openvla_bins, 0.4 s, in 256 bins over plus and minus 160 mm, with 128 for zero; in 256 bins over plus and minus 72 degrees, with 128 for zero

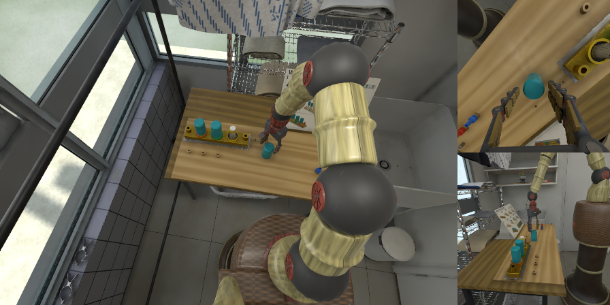R 203 -36 1073, 0 45 89, -62 -70 35, 68. Base. Camera 1070, 0 -44 -90

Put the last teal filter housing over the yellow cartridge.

129 134 142 128 128 128 54 128 128 128
